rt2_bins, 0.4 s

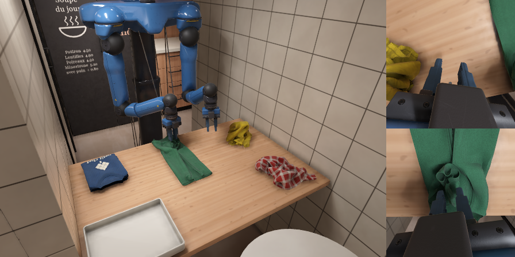R 317 -11 74, 5 1 -100, 18 -98 0, 22. L 404 191 121, 17 0 -98, -49 -87 -8, 32. Base. Camera 1377 -459 829, -75 41 -52, 47 88 1

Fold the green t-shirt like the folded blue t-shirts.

0 129 129 104 127 136 127 195 128 128 128 128 128 128 167 128 128 128
